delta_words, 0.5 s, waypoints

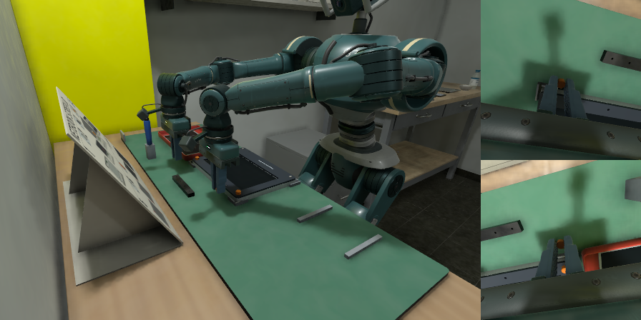R -187 337 776, 0 100 0, -54 0 84, 12. L -47 336 587, 0 100 0, -54 0 84, 12. Base. Camera 392, 1 41 91, 100 -2 0

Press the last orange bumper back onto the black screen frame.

R right 134 up 4 away 79 tipaway 0 close 12 L right 152 up 3 away 82 tipaway 0 close 12 B500500500
